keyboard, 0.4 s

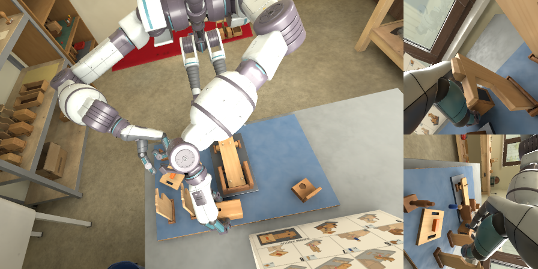R -239 622 277, 25 64 -73, 94 0 33, 32, tips 22 22 154, 22 94 155, 8 54 93. L -58 700 137, 37 93 5, -12 0 99, 50, tips 21 -21 153, 30 -91 155, 6 -91 155. Base. Camera 771, -14 84 52, 99 17 0

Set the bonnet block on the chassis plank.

L> r4 e1 x20 thumb 2 -25 -6 index -1 16 -4 middle 0 7 -2
